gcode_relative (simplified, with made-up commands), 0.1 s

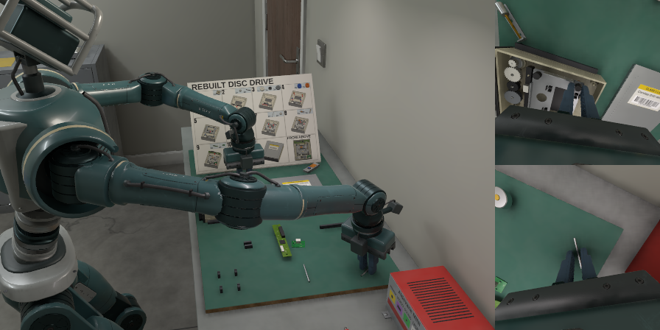R 611 -431 26, 17 5 -99, 28 -96 0, 14. L 528 13 51, 0 0 -100, 97 -26 0, 13. Base. Camera -37 -1064 762, 42 78 -47, 87 -49 -3

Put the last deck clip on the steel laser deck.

T1 G91 G1 X0.0 Y0.0 Z0.0 A0.0 B0.0 C0.0 S0.0
T2 G91 G1 X-0.1 Y0.3 Z0.5 A0.2 B0.0 C0.0 S26.1
